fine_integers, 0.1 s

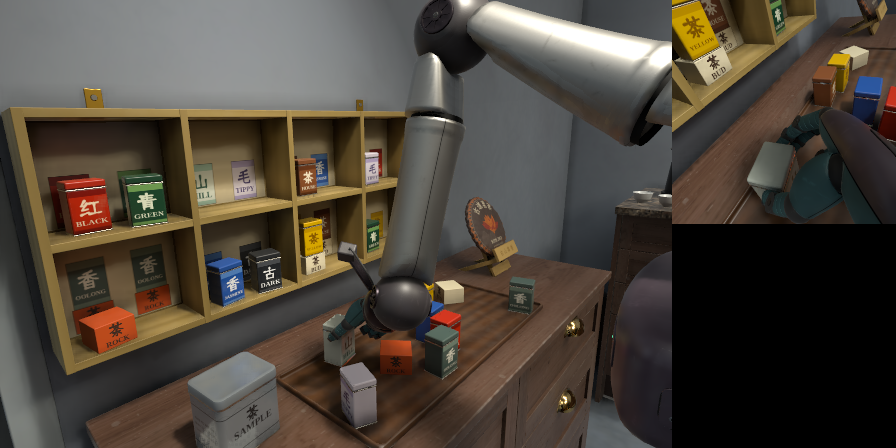R 577 1 892, 71 17 -68, 23 -97 0, 47, tips 15 15 124, 23 78 125, 6 78 125, -10 40 61, -21 40 55. Base. Camera 99 472 1241, 70 -68 -22, -70 -71 -4
57732,90,89188,-27794,-3295,-12084,4713,1502,1547,12431,2337,7754,12545,623,7766,12545,-964,4009,6051,-2079,3987,5472,0,0,0

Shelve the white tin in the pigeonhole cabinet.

59837,1811,94421,-27974,-2824,-12146,3223,1610,3205,12234,2257,6889,12441,612,7004,12401,-964,4109,5751,-2079,3987,5272,0,-10,1
